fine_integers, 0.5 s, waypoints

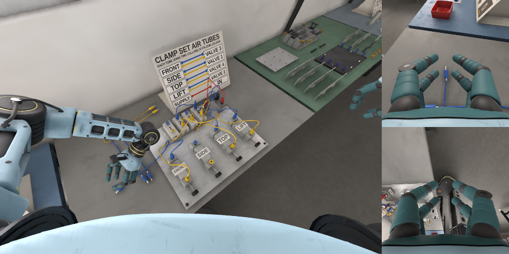R 444 -546 286, -8 12 -99, -83 -56 0, 25, tips 19 -20 131, 19 21 131, -19 20 131, -19 -21 131. L 239 279 89, -63 56 -54, 66 75 -1, 25, tips 19 20 131, 19 -21 131, -19 -21 131, -19 21 131. Base. Head 2 57. Camera 124 0 656, 54 2 -84, 3 -100 0
44407,-54564,28643,-27134,14313,1975,2495,1858,-2034,13116,1857,2080,13123,-1857,2042,13107,-1857,-2066,13110,23920,27877,8949,-7704,-20230,-4165,2487,1857,2048,13094,1857,-2059,13114,-1857,-2066,13124,-1857,2057,13115,0,0,0,268,10016

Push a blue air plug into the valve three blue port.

44402,-54580,28622,-27129,14308,1973,2463,1857,-2035,13113,1857,2084,13118,-1857,2044,13102,-1857,-2040,13105,23945,27975,7365,-7739,-20301,-4185,2413,1857,1951,13092,1857,-1864,13061,-1857,-1871,13072,-1857,1863,13062,5,16,3,271,10017
